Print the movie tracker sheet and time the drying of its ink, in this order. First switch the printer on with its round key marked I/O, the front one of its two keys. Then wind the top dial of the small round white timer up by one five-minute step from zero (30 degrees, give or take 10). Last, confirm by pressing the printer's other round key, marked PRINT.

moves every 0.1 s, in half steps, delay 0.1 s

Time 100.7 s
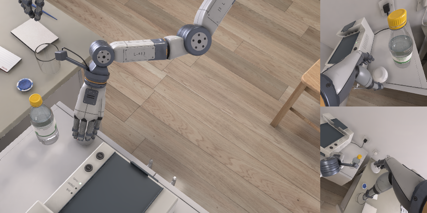C558 R446672428501600500441500419096t515488623i521606624m504606625r487607622l472604602e434655505 L463743385486599502512500599081t515501625i521405625m504405625r488404622l473406607e538700431

hold
L500512500t500496500i500505500m500505500r500505500l500506502
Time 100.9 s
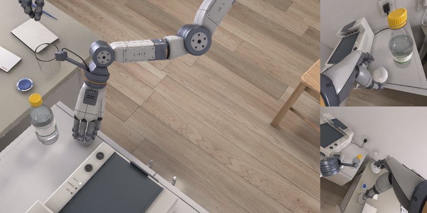C558 R446672428501600500441500419096t515488623i521606624m504606625r487607622l472604602e434655505 L463743385486599502512500599081t515501625i521405625m504405625r488404622l473406607e537700432

L500526500
L500536500t500496500i500505500m500505500r500505500l500506501
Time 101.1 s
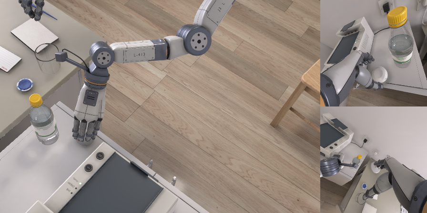C558 R446672428501600500441500419096t515488623i521606624m504606625r487607622l472604602e434655505 L463746385486599502512500599074t515498625i521409625m504409625r488408622l473413610e537701432

L500538500t500496500i500505500m500505500r500505500l499501499
L500534500t500496500i500505500m500505500r500505500l499499499
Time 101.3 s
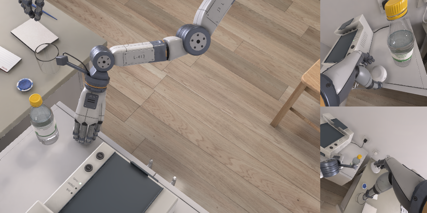C558 R446672428501600500441500419096t515488623i521606624m504606625r487607622l472604602e434655505 L463749385486599502512500599071t515497625i521411625m504411625r488410622l474416611e537701433

L500526500t500496500i500505500m500505500r500505500l499497498
L500514500t500496500i500505500m500505500r500505500l499497498
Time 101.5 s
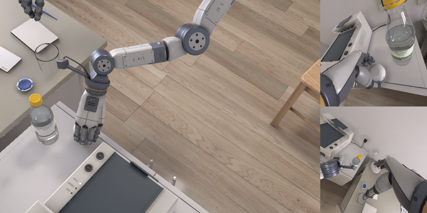C558 R446672428501600500441500419096t515488623i521606624m504606625r487607622l472604602e434655505 L463752385486599502512500599065t515494625i521414625m504414625r488414622l473418611e537702434

Lt500496500i500505500m500505500r500505500l499497498
Lt500496500i500505500m500505500r500505500l499492498
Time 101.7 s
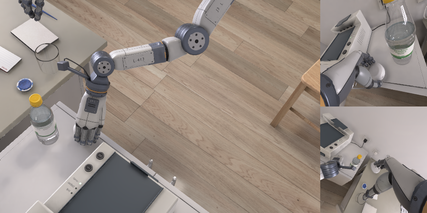C558 R446672428501600500441500419096t515488623i521606624m504606625r487607622l472604602e434655505 L463754385486599502512500599060t515492625i521417625m504417625r488417622l473418611e537702434

Lt500501500i501500500m500505500r500505500
Lt500495500i500502500m500501500r500505500
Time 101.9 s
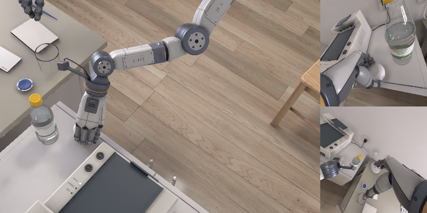C558 R446672428501600500441500419096t515488623i521606624m504606625r487607622l472604602e434655505 L463754385486599502512500599058t515492625i521419625m504419626r488420622l473414610e537702434

Lt500486499i500506499m500502499r500503500
Lt501477498i499511499m500504499
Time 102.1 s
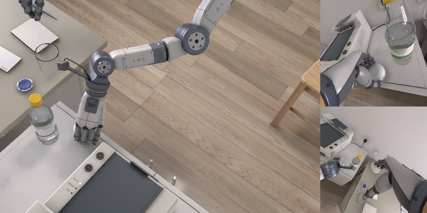C558 R446672428501600500441500419096t515488623i521606624m504606625r487607622l472604602e434655505 L463753385486599502512500599058t515492625i521419625m504419626r488423622l472410609e537702434

Lt501478498m500506499l500501500
Lt501477497i499513499m500508499r500502500
Lt501478497
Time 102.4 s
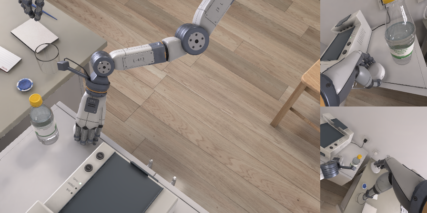C558 R446672428501600500441500419096t515488623i521606624m504606625r487607622l472604602e434655505 L463753385486599502512500599055t515489625i521418625m504419626r488424622l473411609e537702434

Li500514498m500509498l500502500
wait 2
L500504500
L500508500l500501500
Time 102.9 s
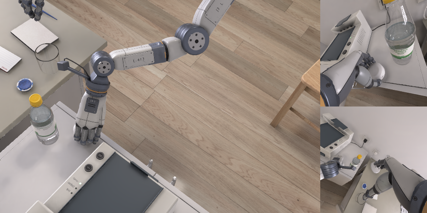C558 R446672428501600500441500419096t515488623i521606624m504606625r487607622l472604602e434655505 L463754385486599502512500599055t515489625i522419625m503419625r488425622l473413609e537702434

L500508500500508500500
L500508500500518500500
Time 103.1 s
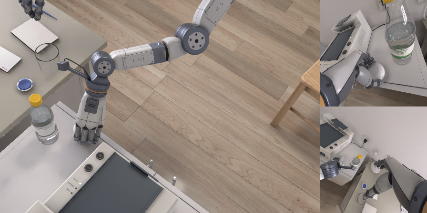C558 R446672429501600500441500419096t515488623i521606624m504606625r487607622l472604602e434655505 L463754385486599502514500599055t515489625i521420625m503420625r488425622l473414609e537702434

L501508502500528500500m501508499l500501500
L501508502500534500500
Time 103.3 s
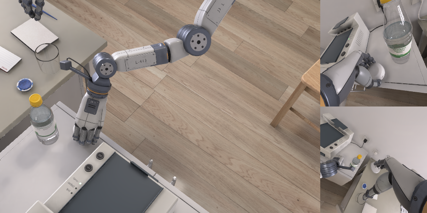C558 R446672429501600500441500419096t515488623i521606624m504606625r487607622l472604602e434655505 L463754385486599503520500598055t515489625i521420625m503420625r488425622l473414609e538702433

L501508502500536500500
L501510502500536500500
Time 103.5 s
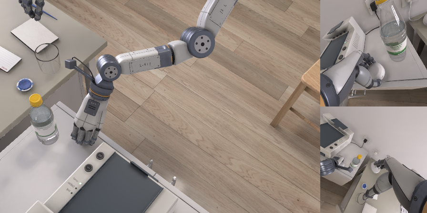C558 R446672428501600500441500419096t515488623i521606624m504606625r487607622l472604602e434655505 L463754385486599504533500594055t515489625i522419625m504419625r488425622l473415609e541703432

L501510502499536498500
L501510502499536498500
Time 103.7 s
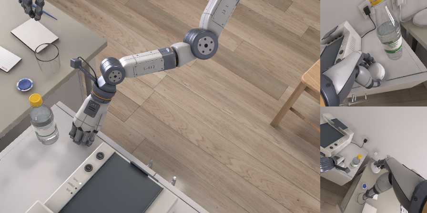C558 R446672429501600500441500419096t515488623i521606624m504606625r487607622l472604602e434655505 L463754385487599506545501589055t515489625i522419625m504419625r488425622l473415609e543703431

L502510504502530499500
L504510503502524499500
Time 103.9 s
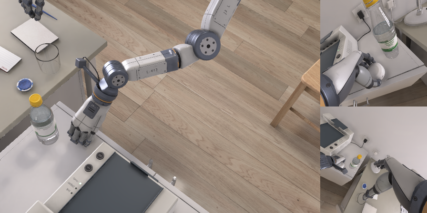C558 R446672429501600500441500419096t515488623i521606624m504606625r487607622l472604602e434655505 L462754385488599507556501583055t515489625i522419625m504419625r488425622l473415609e544703430

L503510501500514500500
hold
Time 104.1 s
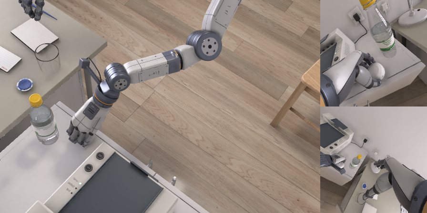C558 R446672428501600500441500419096t515488623i521606624m504606625r487607622l472604602e434655505 L462754385489599509562500578055t516489625i522419625m504419625r488425622l473415609e545702429

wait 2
L504508503t500489499i499507499m500504499l500501500
L504506503t500499500i500500501m500501500l500501500
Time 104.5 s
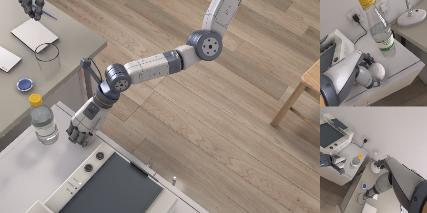C558 R446672429501600500441500419096t515488623i521606624m504606625r487607622l472604602e434655505 L462754385488599509563501578055t516489625i522419625m504419625r488425622l473415609e545702429

L501502502t500502500i500498500m500498500r500498500l500497500
L501498502t500504500i500497500m500496500r500495500l500494500
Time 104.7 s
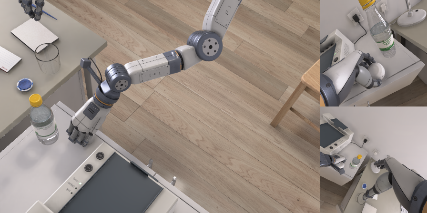C558 R446672428501600500441500419096t515488623i521606624m504606625r487607622l472604602e434655505 L463754385488599509563501578056t516490625i522418625m504418625r488425622l473416609e545702429

L501488502t500510500i500490500m500489500r500484500l500490498
L503474501496500502500t499511500i500487500m500487500r500483500l500492497
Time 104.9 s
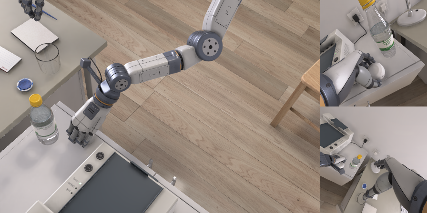C558 R446672428501600500441500419096t515488623i521606624m504606625r487607622l472604602e434655505 L463754386489599509563500578060t516491625i522416625m504416625r488423622l472412609e545702429

L502450495492498502500t499507500i500492500m500491500r500486500e517490484
L502434487488496504500m500497500e516484480
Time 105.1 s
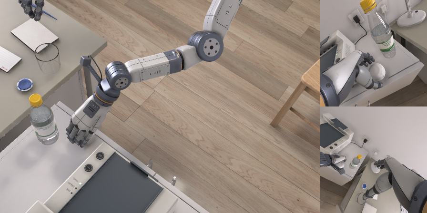C558 R446672428501600500441500419096t515488623i521606624m504606625r487607622l472604602e434655505 L463751386488599507563502578076t516499625i522407626m504408626r488411622l472406607e547702428

L504428464481494508500i499500500
L506434440478494510500
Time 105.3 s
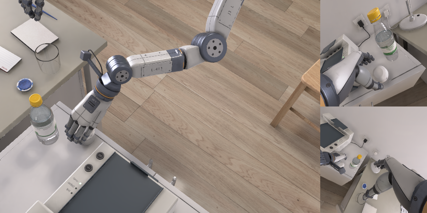C558 R446672428501600500441500419096t515488623i521606624m504606625r487607622l472604602e434655505 L463744384487599503561506579082t515502625i522405626m504404626r488405622l473407608e548700426

L510444422476494510500
L509450416474492511500
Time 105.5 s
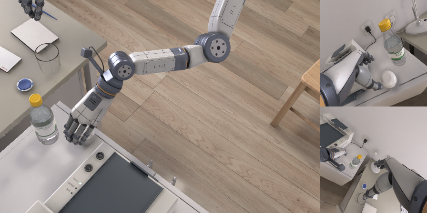C558 R446672428501600500441500419096t515488623i521606624m504606625r487607622l472604602e434655505 L464736378484598494559514579082t515502625i521405626m504405626r488404622l473407608e550699424

L510456413474492511500
L509458411474492511500
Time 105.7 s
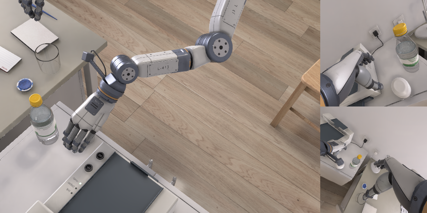C558 R446672428501600500441500419096t515488623i521606624m504606625r487607622l472604602e434655505 L465731368480597484556524579082t515501625i521405626m504405626r488404622l473407608e550697423

L509464411472492511500
L508468414470492512500
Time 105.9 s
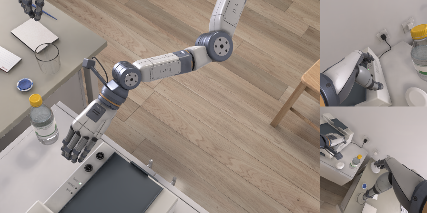C558 R446672428501600500441500419096t515488623i521606624m504606625r487607622l472604602e434655505 L466726358477594475553534578082t515501625i521405626m504405626r488404622l473407608e550694421

L508490430473492512500
L507514449476492510500
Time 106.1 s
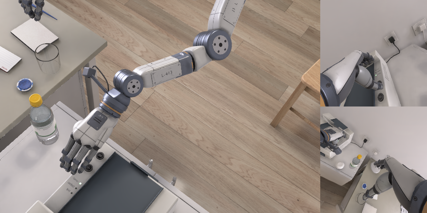C558 R446672428501600500441500419096t515488623i521606624m504606625r487607622l472604602e434655505 L467722348474590464549544575082t515501625i521405626m504405626r488404622l473407608e548692421

L501534477485496506500
L500538496493498504500
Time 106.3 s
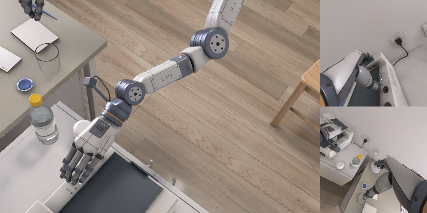C558 R446672428501600500441500419096t515488623i521606624m504606625r487607622l472604602e434655505 L467723341471585455545553572082t515501625i521405626m504405626r488404622l473407608e546693422

L499532503
L498520501
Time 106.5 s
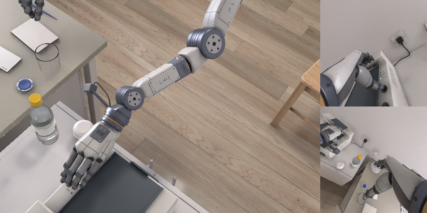C558 R446672428501600500441500419096t515488623i521606624m504606625r487607622l472604602e434655505 L467727341471583453544556571082t515501625i521405626m504405626r488404622l473407608e544694424

L500514500
hold
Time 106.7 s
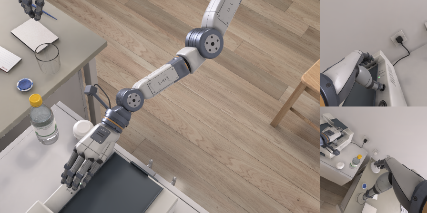C558 R446672429500600500441500419096t515488623i521606624m504606625r487607622l472604602e434655505 L467728341470583452543556570081t514501625i521405626m504405626r488404622l473407608e543695424

hold
L504500498t503514498i500492500m500489500r500489500l499488494
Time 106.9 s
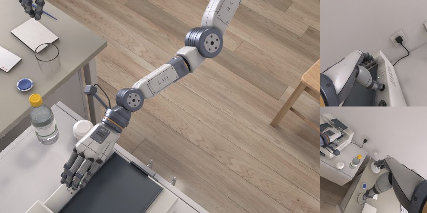C558 R446672429500600499441500419096t515488623i521606624m504606625r487607622l472604602e434655505 L467728341470583453543556571081t513500625i521405626m504405626r488404622l473407608e543694424

L504486498t503516497
L502456499t502517495i500493499
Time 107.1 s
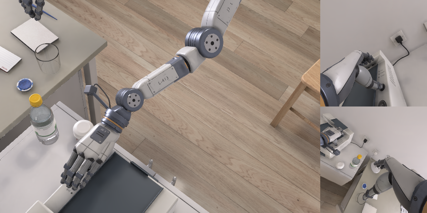C558 R446672429501600500441500419096t515488623i521606624m504606625r487607622l472604602e434655505 L467728341471583453543556571085t514502625i521402626m504402626r488401622l473405607e544694424

L503428505t500507497i500496499e528484480
L510410515t499499500
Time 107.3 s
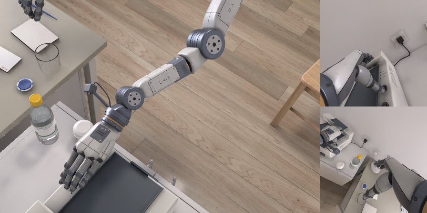C558 R446672428501600500441500419096t515488623i521606624m504606625r487607622l472604602e434655505 L467724341471583453543556571096t516515622i521396625m504394626r488394622l473398603e545694423

L516408526t499496502
L520418533t499496502
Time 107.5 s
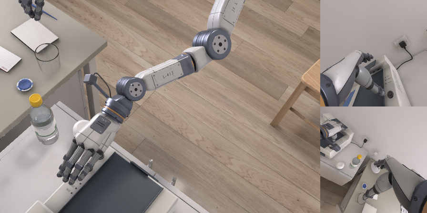C558 R446672428501600500441500419096t515488623i521606624m504606625r487607622l472604602e434655505 L468714342471583452543556571096t516516621i521394624m504394626r488393622l472397603e549692420

L520428533
L516450526
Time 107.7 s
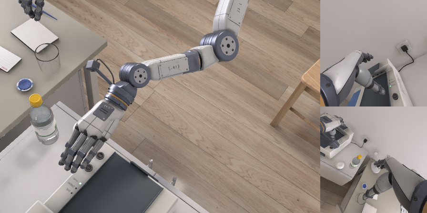C558 R446672428501600500441500419096t515488623i521606624m504606625r487607622l472604602e434655505 L471703347470583452543556571096t515513623i521394624m504394626r488393622l472397603e556691418

L510470515
L506486506
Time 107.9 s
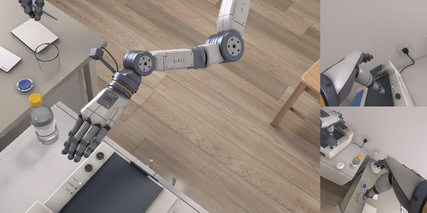C558 R446672428501600500441500419096t515488623i521606624m504606625r487607622l472604602e434655505 L472699349470583452543556571096t515513623i521394624m504394626r488393622l472397603e556691418

hold
hold
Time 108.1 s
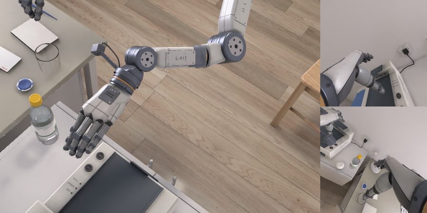C558 R446672428501600500441500419096t515488623i521606624m504606625r487607622l472604602e434655505 L473697350471583452543556571096t515512623i521394624m504394626r488393622l472397603e557691418

hold
hold
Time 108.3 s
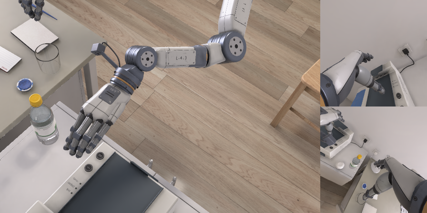C558 R446672428501600500441500419096t515488623i521606624m504606625r487607622l472604602e434655505 L473697349471583452543556571096t515512623i521394624m504394626r488393622l472397603e557691417

hold
hold
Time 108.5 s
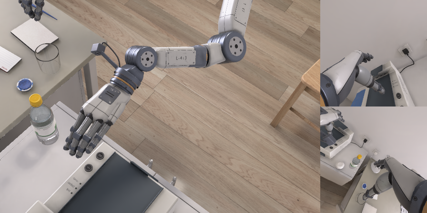C558 R446672428501600500441500419096t515488623i521606624m504606625r487607622l472604602e434655505 L473697349471583452543556571096t515512623i521394624m504394626r488393622l472397603e557691417

hold
hold
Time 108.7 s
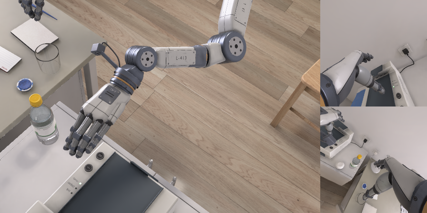C558 R446672428501600500441500419096t515488623i521606624m504606625r487607622l472604602e434655505 L473697349471583452543556571096t515512623i521394624m504394626r488393622l472397603e557691417

hold
hold
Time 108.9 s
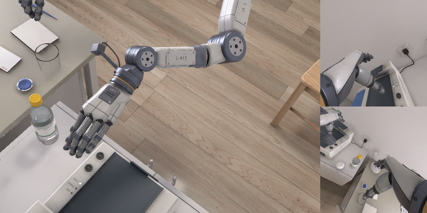C558 R446672428501600500441500419096t515488623i521606624m504606625r487607622l472604602e434655505 L473697349471583452543556571096t515512623i521394624m504394626r488393622l472397603e557691417

hold
hold
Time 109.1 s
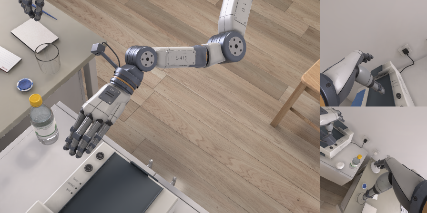C558 R446672428501600500441500419096t515488623i521606624m504606625r487607622l472604602e434655505 L473697350471583452543556571096t515512623i521394624m504394626r488393622l472397603e557691417

hold
hold
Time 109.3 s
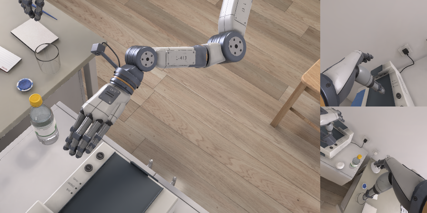C558 R446672428501600500441500419096t515488623i521606624m504606625r487607622l472604602e434655505 L473697350471583452543556571096t515512623i521394624m504394626r488393622l472397603e557691417

hold
hold
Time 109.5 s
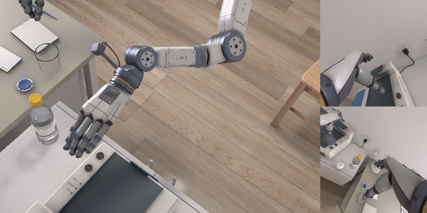C558 R446672428501600500441500419096t515488623i521606624m504606625r487607622l472604602e434655505 L473697350471583452543556571096t515512623i521394624m504394626r488393622l472397603e557691417

hold
hold
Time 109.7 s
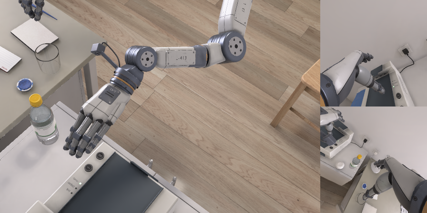C558 R446672428501600500441500419096t515488623i521606624m504606625r487607622l472604602e434655505 L473697350471583452543556571096t515512623i521394624m504394626r488393622l472397603e557691417

hold
hold
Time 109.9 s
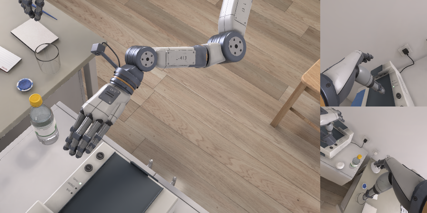C558 R446672428501600500441500419096t515488623i521606624m504606625r487607622l472604602e434655505 L473697350471583452543556571096t515512623i521394624m504394626r488393622l472397603e557691417

hold
hold
